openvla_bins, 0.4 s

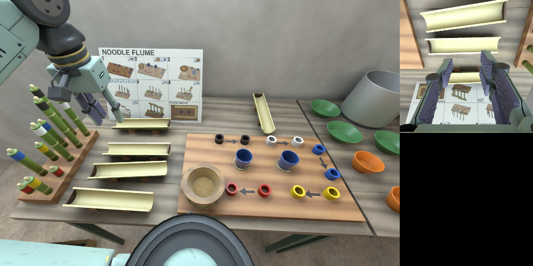R -240 -46 426, 2 62 78, -100 -4 5, 42. Base. Head -8 48. Camera 518, 0 -67 -74

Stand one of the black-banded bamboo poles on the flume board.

61 96 121 132 93 90 90 128 128 128 128 128
